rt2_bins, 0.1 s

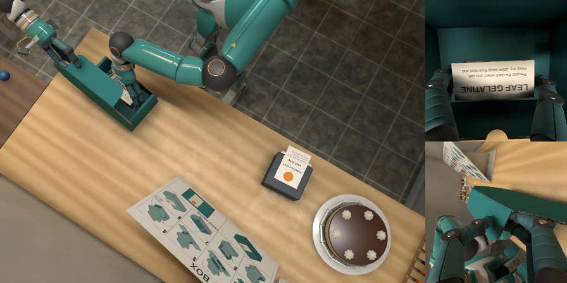R 581 -69 211, -2 83 -55, 28 -52 -80, 10, tips 0 -13 139, 12 17 142, -12 12 141. L 526 -2 16, 32 1 -95, -1 -100 -1, 126, tips 0 80 143, 12 -78 144, -12 -80 144. Base. Camera 618 508 1105, -15 -15 -98, -68 74 -1

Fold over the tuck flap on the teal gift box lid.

0 127 128 126 118 121 135 218 128 120 132 128 134 130 128 133 130 128 128 128 128 128 128 0 128 128 128 128 128 128 128 128 128 128 128 128
